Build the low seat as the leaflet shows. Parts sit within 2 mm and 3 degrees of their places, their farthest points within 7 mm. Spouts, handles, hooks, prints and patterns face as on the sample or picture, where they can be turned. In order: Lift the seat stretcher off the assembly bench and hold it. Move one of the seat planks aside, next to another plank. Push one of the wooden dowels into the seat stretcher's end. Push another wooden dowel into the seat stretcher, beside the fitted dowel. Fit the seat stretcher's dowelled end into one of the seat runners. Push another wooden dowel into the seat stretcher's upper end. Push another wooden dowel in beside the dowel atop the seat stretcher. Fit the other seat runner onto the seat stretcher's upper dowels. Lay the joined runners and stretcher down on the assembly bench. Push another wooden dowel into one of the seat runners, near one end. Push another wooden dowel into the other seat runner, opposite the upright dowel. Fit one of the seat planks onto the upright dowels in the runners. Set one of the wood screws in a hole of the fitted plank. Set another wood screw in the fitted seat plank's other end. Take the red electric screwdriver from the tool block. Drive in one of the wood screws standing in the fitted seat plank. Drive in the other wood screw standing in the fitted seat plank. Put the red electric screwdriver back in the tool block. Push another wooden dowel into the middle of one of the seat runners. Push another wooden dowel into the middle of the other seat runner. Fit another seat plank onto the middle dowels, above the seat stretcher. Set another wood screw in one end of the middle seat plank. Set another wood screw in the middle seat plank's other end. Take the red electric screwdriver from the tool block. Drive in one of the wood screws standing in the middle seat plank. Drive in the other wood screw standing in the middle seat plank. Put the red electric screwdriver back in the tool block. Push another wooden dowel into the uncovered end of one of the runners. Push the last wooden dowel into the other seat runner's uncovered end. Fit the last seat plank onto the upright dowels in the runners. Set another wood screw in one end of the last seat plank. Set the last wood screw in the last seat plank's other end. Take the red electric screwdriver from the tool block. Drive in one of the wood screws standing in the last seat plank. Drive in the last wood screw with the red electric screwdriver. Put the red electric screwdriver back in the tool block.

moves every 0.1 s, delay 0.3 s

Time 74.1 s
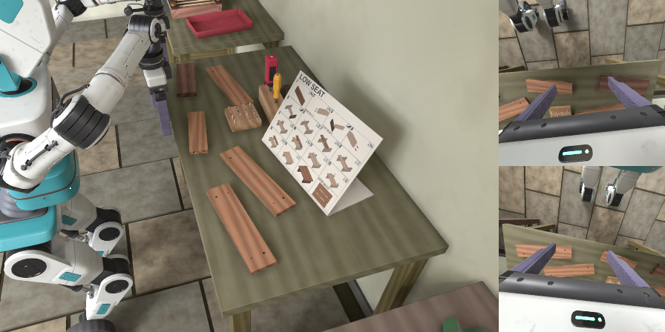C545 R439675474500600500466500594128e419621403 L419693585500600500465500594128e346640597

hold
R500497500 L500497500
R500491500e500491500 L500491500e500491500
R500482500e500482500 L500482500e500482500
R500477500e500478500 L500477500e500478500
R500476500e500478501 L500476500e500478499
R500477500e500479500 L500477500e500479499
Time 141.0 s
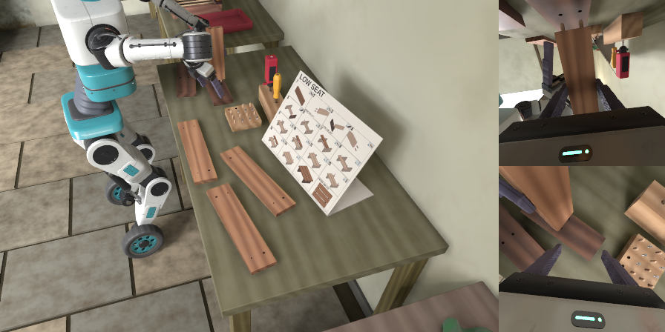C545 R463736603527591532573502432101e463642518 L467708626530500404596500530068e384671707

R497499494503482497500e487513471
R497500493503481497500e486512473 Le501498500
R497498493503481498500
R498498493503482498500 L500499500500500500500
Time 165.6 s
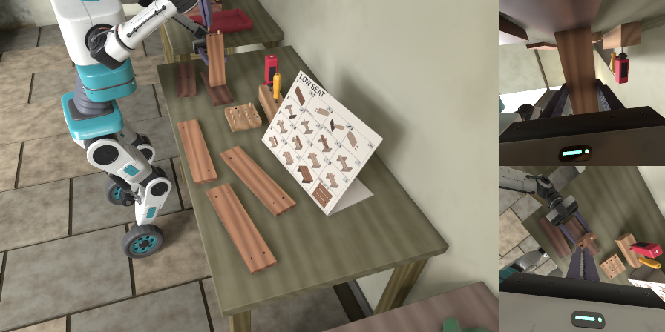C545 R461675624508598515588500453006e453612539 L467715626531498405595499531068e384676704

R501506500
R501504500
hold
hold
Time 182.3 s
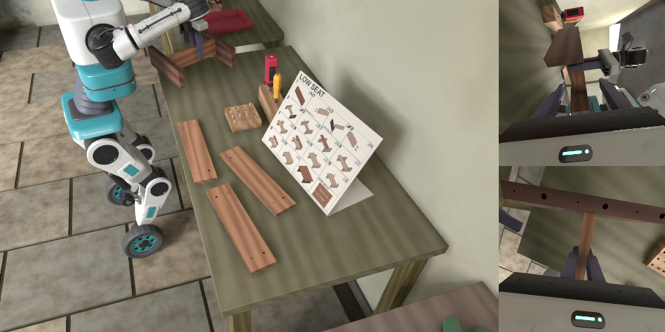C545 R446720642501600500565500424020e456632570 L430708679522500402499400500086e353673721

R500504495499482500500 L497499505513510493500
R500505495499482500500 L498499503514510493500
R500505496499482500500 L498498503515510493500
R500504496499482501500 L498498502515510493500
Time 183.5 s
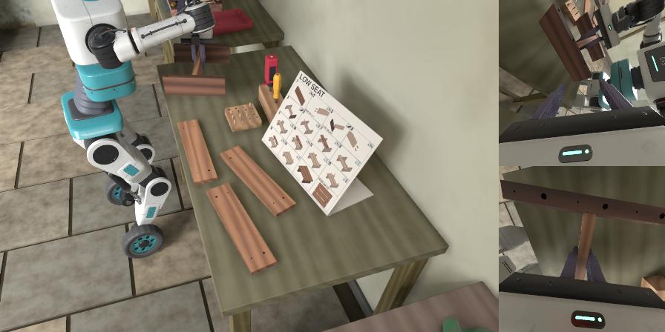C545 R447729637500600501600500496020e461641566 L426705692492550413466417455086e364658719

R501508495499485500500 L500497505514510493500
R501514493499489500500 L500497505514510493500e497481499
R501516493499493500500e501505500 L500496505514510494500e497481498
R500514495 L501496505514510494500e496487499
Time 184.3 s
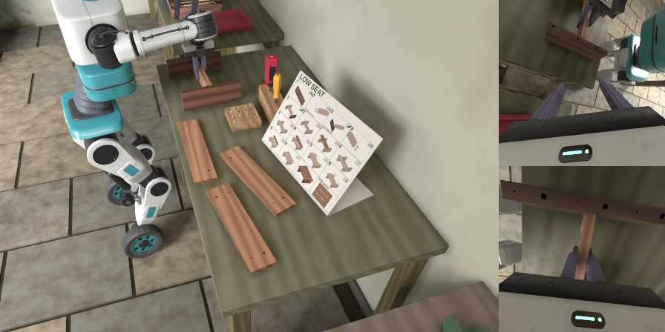C545 R448741633499600501593500536020e463647563 L427703697485585450434454441086e362644719

L501496506514510493500
L502496507514509494500
L503495506514509494500
L503494506514510493500
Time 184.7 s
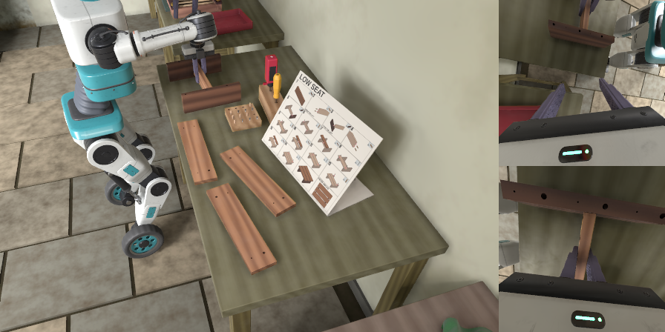C545 R447743633500600500593500537020e462648564 L427701699490595472421475443086e359639719

L502495505512509494500
L502497504508506496500
L501498502504503498500
L500499501
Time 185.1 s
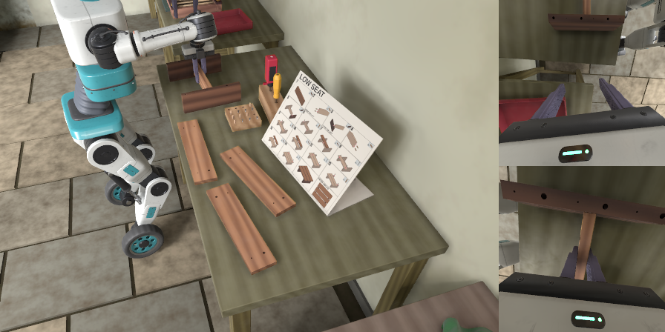C545 R447743633500600500593500537020e462648564 L428699702497600494412495453086e356635719

hold
hold
hold
hold
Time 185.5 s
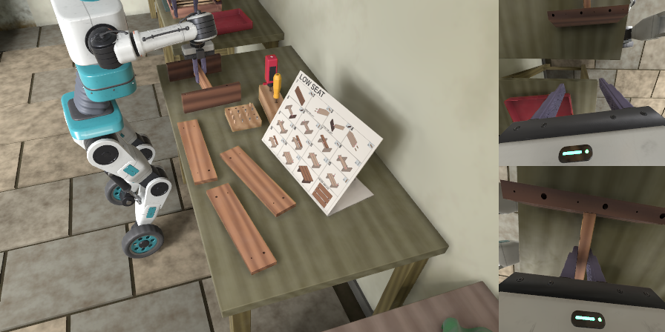C545 R447743633500600500593500537020e462648564 L428698703500600500410500456086e355634719

hold
L500501500
hold
hold
hold
R500501500501500500516
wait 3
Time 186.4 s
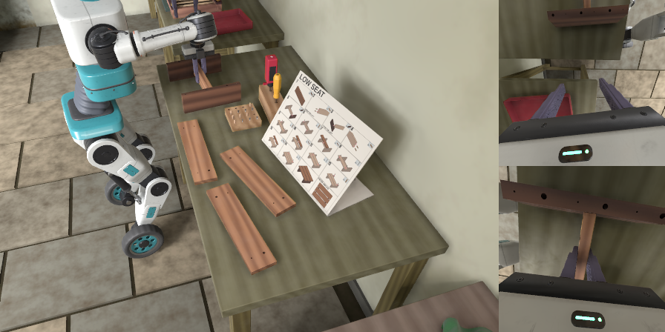C545 R448743633500600500593500537020e462648564 L428698703500600500410500456086e355634719

R500495500 L495500502
R500486500 L485500505
R500475500 L471500509
R499465500 L459499514
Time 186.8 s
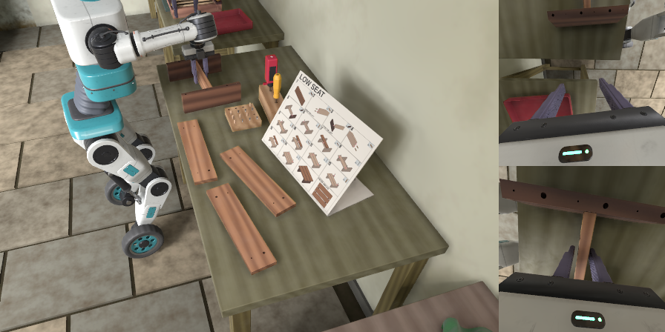C545 R448744632500600500593500537036e462648564 L428698703500600500410500456086e355634719

R502462496 L459499514
R507465487 L470500510
R514475475499500500480 L485500505
R521487465 L495500501
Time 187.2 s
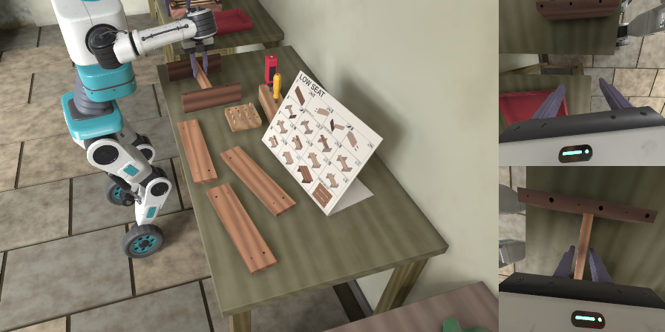C545 R448734632500600501593499537036e462643562 L417698707500600500410500456086e343637722

R523496459 L499500500
R524499456e503497455
R525500456
R525499456
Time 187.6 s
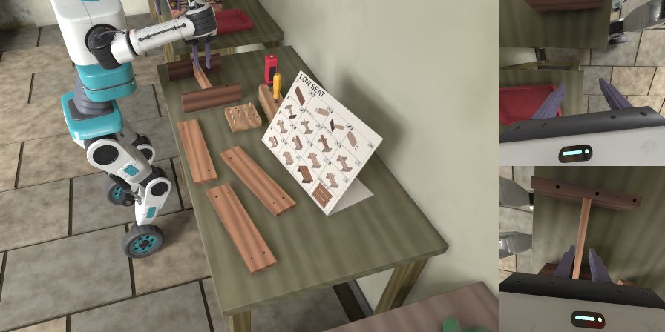C545 R453722622501600500593499537027e464637550 L408698710500600500410500456086e335640723

R525502456
R524505457
R523509458
R523514458e491508466
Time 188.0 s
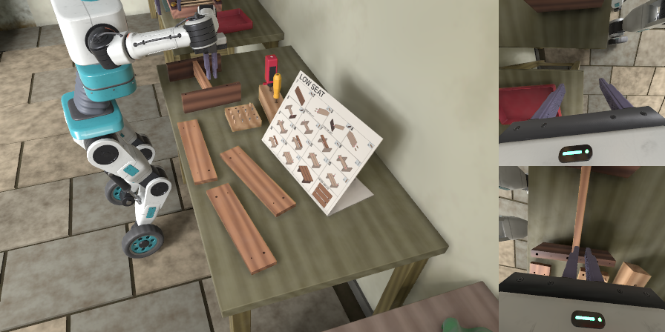C545 R464722603500600500593499537016e464637529 L408698710500600500410500456086e335640723

R523518458e490509468
R524519459e489512469
R520517465e491509478
R513511477e494505487
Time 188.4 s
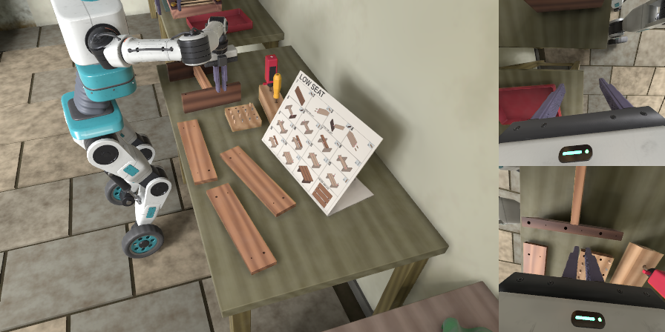C545 R474726584500600500593500537016e461641512 L408698710500600500410500456086e335640723

R507505488
R503502495
hold
hold
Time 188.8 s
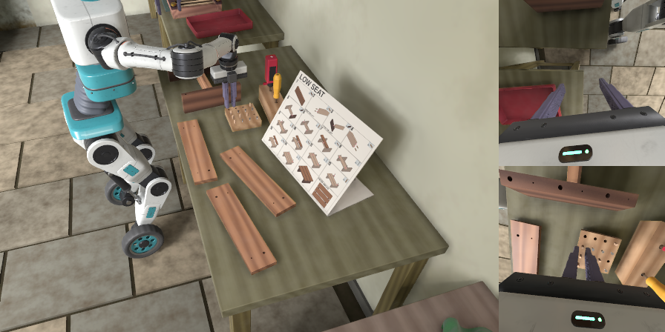C545 R482732570500600500593500537016e457645502 L408698709500600500410500456086e335640723

hold
hold
R499503502
R499507504
R498510505
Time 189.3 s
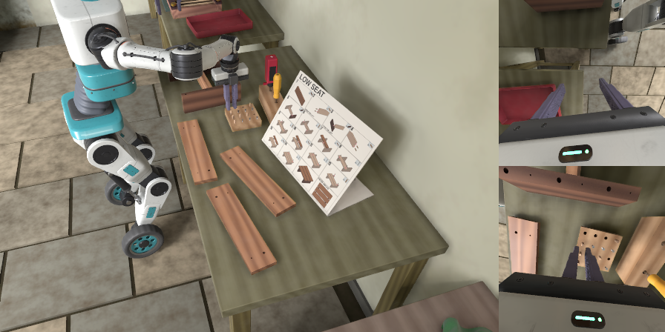C545 R483733568500600500593500537016e457646501 L408698710500600500410500456086e335640723

R498512505
R499513503
R500512501
hold
